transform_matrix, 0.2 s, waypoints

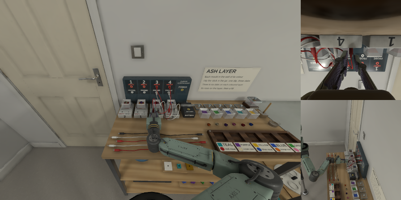R 771 -10 865, 100 0 -7, 0 100 0, 18. Base. Camera 244 2 1343, 81 1 -59, 2 -100 0
matrix: -0.073 -0.005 0.997 0.771 -0.002 1.000 0.004 -0.010 -0.997 -0.002 -0.073 0.865; gripper: 0.018
base: 0.000 0.000 0.000

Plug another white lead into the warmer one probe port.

matrix: -0.437 0.084 0.896 0.745 0.200 0.980 0.005 -0.010 -0.877 0.181 -0.445 0.892
